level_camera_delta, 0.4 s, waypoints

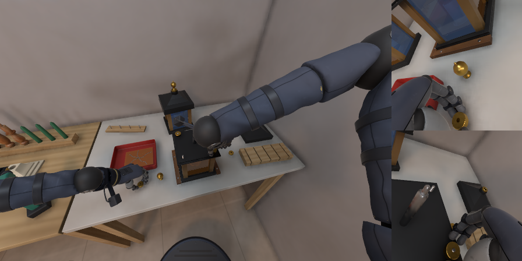R 70 411 312, 0 100 0, 51 0 86, 30, tips 15 24 124, 24 70 125, 6 70 126, -10 41 66, -21 39 59. L -243 575 247, -1 100 0, -63 -1 -77, 19, tips 15 -29 124, 24 -62 125, 6 -63 125, -10 -42 59, -22 -41 54. Base. Head 0 45. Camera 590, 0 70 71, 100 0 0

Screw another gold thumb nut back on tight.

R499500501500500500490t500505500i499495500m500494500r500500501l500500500 L499500500500500500484t501490499i499506499m500504498r500498497l500499498 B500500500 E500500
